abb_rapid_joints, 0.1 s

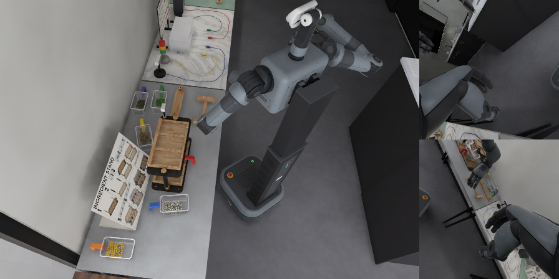R joints -51 56 51 140 105 -71 -68, 330 -398 380, 29 -11 -95, 33 94 0, 44, tips 16 16 124, 26 77 125, 6 77 124, -13 41 66. L joints 9 42 -62 133 33 -57 -40, 322 -22 193, 33 -8 -94, 26 97 1, 44, tips 17 -16 123, 26 -76 125, 6 -77 125, -15 -77 121. Torso joints 859. Base. Camera -504 884 1462, 43 -34 -84, -56 -82 5
T_ROB_R: MoveAbsJ [-50.6,56.3,50.6,139.7,104.5,-70.7,-68.5], vmax, fine, tool0;
T_ROB_R: g_MoveTo 44.1;
T_ROB_R: Set_thumb [16.4,16.1,123.8];
T_ROB_R: Set_index [26.2,76.7,125.0];
T_ROB_R: Set_middle [5.6,76.8,124.5];
T_ROB_R: Set_ring [-13.1,40.5,66.4];
T_ROB_L: MoveAbsJ [9.3,42.2,-62.1,132.9,32.5,-56.6,-39.7], vmax, fine, tool0;
T_ROB_L: g_MoveTo 44.2;
T_ROB_L: Set_thumb [16.9,-16.0,123.4];
T_ROB_L: Set_index [26.2,-76.5,125.2];
T_ROB_L: Set_middle [5.6,-76.9,124.7];
T_ROB_L: Set_ring [-15.3,-77.3,120.9];
Set_torso [858.5];
Set_base [0.0,0.0,0.0];

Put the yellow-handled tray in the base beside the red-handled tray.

T_ROB_R: MoveAbsJ [-50.8,55.9,50.9,139.8,104.7,-70.8,-68.7], vmax, fine, tool0;
T_ROB_R: g_MoveTo 44.0;
T_ROB_R: Set_thumb [16.5,16.2,123.8];
T_ROB_R: Set_ring [-13.2,40.5,66.1];
T_ROB_L: MoveAbsJ [9.2,42.2,-62.2,133.1,32.2,-56.7,-39.6], vmax, fine, tool0;
T_ROB_L: g_MoveTo 44.4;
T_ROB_L: Set_thumb [17.0,-16.0,123.4];
T_ROB_L: Set_index [26.3,-76.3,125.1];
T_ROB_L: Set_middle [5.6,-77.1,124.8];
T_ROB_L: Set_ring [-15.7,-77.7,121.0];
Set_base [56.1,-1.5,-3.2];
